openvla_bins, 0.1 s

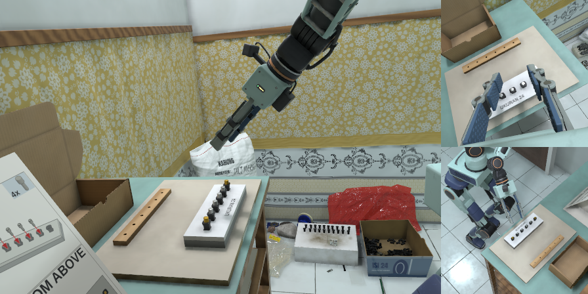R 13 -23 790, -54 64 55, 48 -30 82, 50. Base. Camera 396, -11 -95 -29

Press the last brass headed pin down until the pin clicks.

129 126 124 127 128 128 167 128 128 128
